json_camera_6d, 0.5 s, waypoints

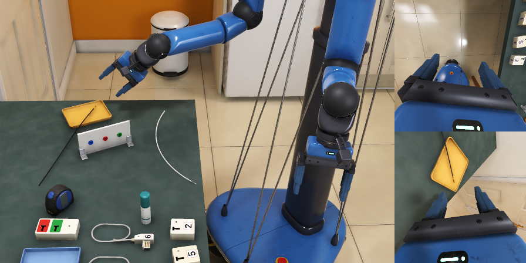R -276 -153 1654, -71 46 53, -66 -70 -28, 66. L 280 135 1172, -10 91 40, -99 -15 8, 94. Base. Camera 993, 3 -80 -60
{"right": {"position": [-0.276, -0.153, 1.654], "rotation": [-0.242, 0.550, -0.799, -0.659, -0.698, -0.281], "gripper": 0.066}, "left": {"position": [0.280, 0.135, 1.172], "rotation": [-0.133, 0.390, -0.911, -0.986, -0.147, 0.081], "gripper": 0.094}, "base": [0.000, 0.000, 0.000]}

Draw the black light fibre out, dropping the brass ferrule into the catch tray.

{"right": {"position": [-0.257, -0.170, 1.636], "rotation": [-0.243, 0.552, -0.798, -0.659, -0.697, -0.282], "gripper": 0.070}, "left": {"position": [0.279, 0.135, 1.172], "rotation": [-0.133, 0.390, -0.911, -0.986, -0.147, 0.081], "gripper": 0.094}, "base": [0.000, 0.000, 0.000]}
